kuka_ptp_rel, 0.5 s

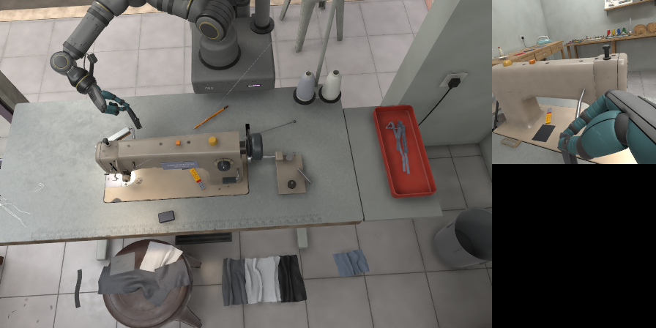R joints 114 72 69 80 -5 82 -37, 297 -299 930, -3 81 -58, 100 3 -1, 0, tips 13 33 105, 14 46 106, 6 37 56. Torso joints 516. Base. Camera 994 68 1942, -43 0 -91, 5 100 -2

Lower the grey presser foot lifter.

PTP_REL {A1 -2.28, A2 -4.58, A3 1.94, A4 -1.67, A5 -2.61, A6 4.09, A7 -2.44}
SET_index({index_x 0.2, index_y -0.9, index_z -0.5})
